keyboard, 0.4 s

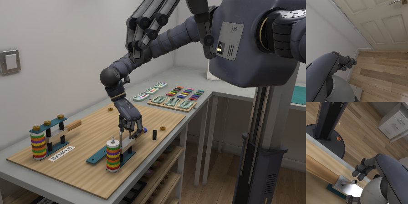R -77 460 899, -15 99 5, 90 16 -41, 39, tips 15 20 125, 24 74 125, 6 74 126, -10 40 66, -22 39 59. L 33 62 379, 0 100 0, 96 0 29, 96, tips 15 12 123, 21 -106 124, 4 -106 125, -13 -107 122, -28 -104 102. Camera 1423, 1 35 94, 100 -4 0

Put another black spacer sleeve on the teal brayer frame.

R> r46 x1
